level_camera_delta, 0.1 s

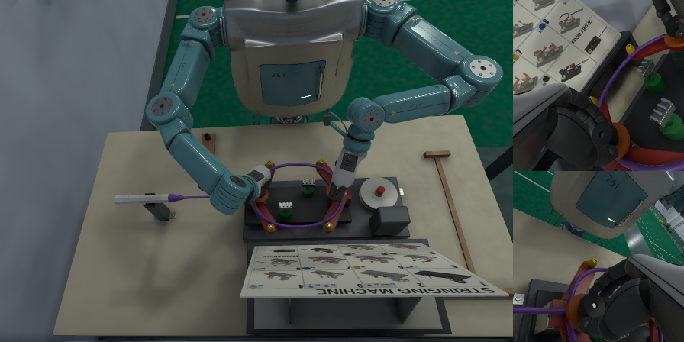R -62 790 360, 0 100 0, 56 0 83, 31, tips 14 24 124, 24 69 126, 7 69 125. L 154 790 361, 0 100 0, 32 0 95, 30, tips 16 -24 124, 23 -70 125, 6 -69 125. Base. Camera 972, -8 88 47, 100 9 0

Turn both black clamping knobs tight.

R499500500500549500483t503521494i499490497m499491497 L500500500500548500483t501478493i499510497m500510496 B500500500
